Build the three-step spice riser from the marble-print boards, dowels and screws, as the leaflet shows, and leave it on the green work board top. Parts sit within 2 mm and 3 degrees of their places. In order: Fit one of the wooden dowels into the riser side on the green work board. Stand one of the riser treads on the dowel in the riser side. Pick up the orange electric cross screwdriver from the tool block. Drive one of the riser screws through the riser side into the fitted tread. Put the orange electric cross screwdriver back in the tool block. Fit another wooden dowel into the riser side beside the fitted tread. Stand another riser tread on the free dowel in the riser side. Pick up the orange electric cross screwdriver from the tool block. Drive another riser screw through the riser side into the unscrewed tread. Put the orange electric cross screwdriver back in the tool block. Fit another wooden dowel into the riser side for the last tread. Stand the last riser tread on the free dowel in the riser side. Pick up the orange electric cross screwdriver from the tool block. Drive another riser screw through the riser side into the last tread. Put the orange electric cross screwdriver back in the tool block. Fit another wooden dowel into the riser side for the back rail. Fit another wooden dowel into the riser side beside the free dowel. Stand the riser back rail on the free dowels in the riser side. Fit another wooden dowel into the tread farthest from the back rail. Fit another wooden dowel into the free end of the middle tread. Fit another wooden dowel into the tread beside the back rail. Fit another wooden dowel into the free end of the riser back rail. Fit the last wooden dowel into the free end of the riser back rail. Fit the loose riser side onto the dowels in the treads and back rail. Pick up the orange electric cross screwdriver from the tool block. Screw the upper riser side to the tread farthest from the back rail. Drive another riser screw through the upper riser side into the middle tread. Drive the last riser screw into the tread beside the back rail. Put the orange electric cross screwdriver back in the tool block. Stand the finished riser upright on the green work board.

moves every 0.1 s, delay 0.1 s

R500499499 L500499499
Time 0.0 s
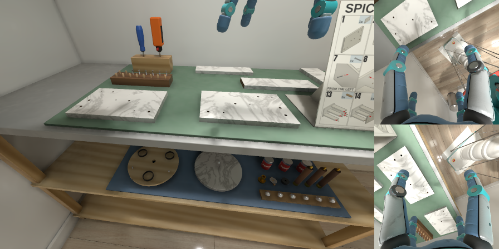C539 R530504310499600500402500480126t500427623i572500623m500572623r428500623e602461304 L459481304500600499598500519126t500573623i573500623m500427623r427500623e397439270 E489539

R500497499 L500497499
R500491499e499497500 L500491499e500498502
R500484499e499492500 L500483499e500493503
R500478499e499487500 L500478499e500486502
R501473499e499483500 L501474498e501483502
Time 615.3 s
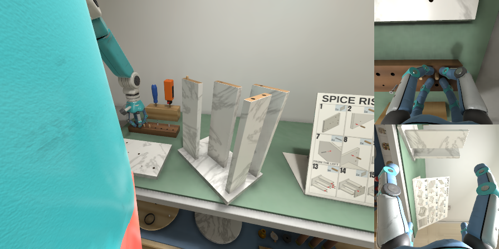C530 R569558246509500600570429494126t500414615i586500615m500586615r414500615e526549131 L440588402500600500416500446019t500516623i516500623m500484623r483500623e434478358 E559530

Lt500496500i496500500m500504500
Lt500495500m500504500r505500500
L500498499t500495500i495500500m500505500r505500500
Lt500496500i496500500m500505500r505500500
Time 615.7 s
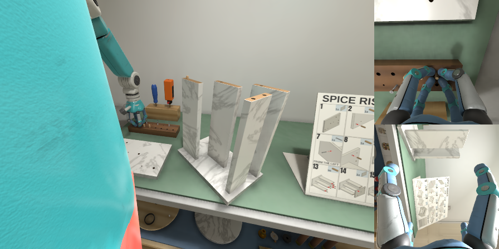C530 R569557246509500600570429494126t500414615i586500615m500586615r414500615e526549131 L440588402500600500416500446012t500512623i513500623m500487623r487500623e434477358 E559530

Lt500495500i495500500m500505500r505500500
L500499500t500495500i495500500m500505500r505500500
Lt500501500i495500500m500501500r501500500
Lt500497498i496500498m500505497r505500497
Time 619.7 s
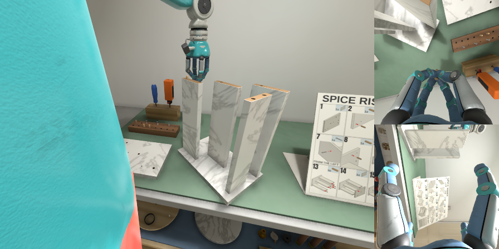C530 R569558246509500600570429494126t500414615i586500615m500586615r414500615e526549131 L512529384500600500404500474002t500507622i507500622m500492622r492500623e448453358 E559530

L520473457500505500500
L517472455500505500500
L515472454499505500500e507487497
L512474457499504500500
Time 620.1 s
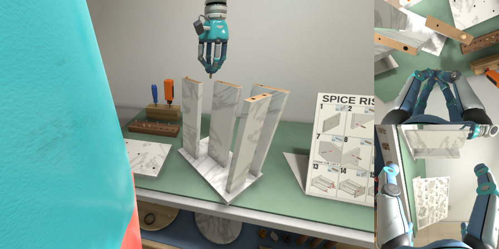C530 R569558246509500600570429494126t500414615i586500615m500586615r414500615e526549131 L521517365500600501402500482002t500507622i507500622m500492622r492500623e450449357 E559530

L509477462500504500500
L505483472500503500500
L503489482499502500500
L501494491
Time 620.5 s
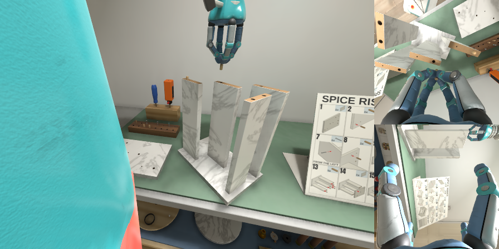C530 R569558246509500600570429494126t500414615i586500615m500586615r414500615e526549131 L524509351500600501401500487002t500507622i507500622m500492622r492500623e452444356 E559530

hold
hold
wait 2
L500501499t500483489i477500484m499525482r526500481
L500504499t500483488i477500483m499526481r526500480
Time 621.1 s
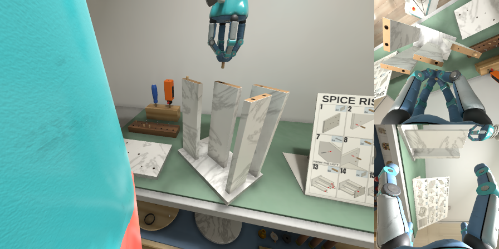C530 R569558246509500600570429494126t500414615i586500615m500586615r414500615e526549131 L524509350500600500401500487002t500507622i507500622m500492622r492500623e453444356 E559530

L499508499501500500500m499526481
L499511499m499526481
L499513499501500500500
L500513499
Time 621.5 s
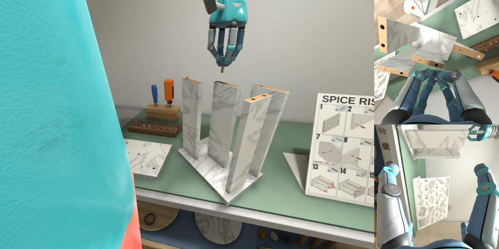C530 R569558246509500600570429494126t500414615i586500615m500586615r414500615e526549131 L524512349500600501401500487002t500507622i507500622m500492622r492500623e453445356 E559530

L500512499501500500500
L500510500
L500507500
L499505500
